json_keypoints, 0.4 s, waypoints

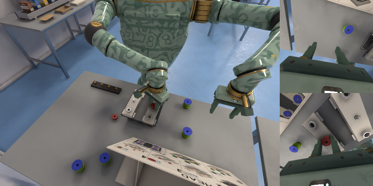R 461 87 107, 0 0 -100, -56 -83 0, 28. L 479 360 167, 1 1 -100, -13 -99 -1, 62. Base. Camera 855 129 655, -63 -17 -76, -24 97 -3
{"right": {"points": [461.1, 86.8, 227.1, 474.6, 106.4, 107.0, 447.6, 66.7, 107.1]}, "left": {"points": [478.6, 359.2, 287.4, 473.8, 319.2, 167.2, 484.7, 400.8, 167.7]}, "base": [0.0, 0.0, 0.000]}

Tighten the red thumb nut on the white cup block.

{"right": {"points": [462.4, 86.1, 226.9, 470.3, 114.4, 107.0, 454.9, 58.4, 106.8]}, "left": {"points": [478.8, 358.9, 287.5, 474.0, 318.8, 167.3, 484.9, 400.5, 167.8]}}
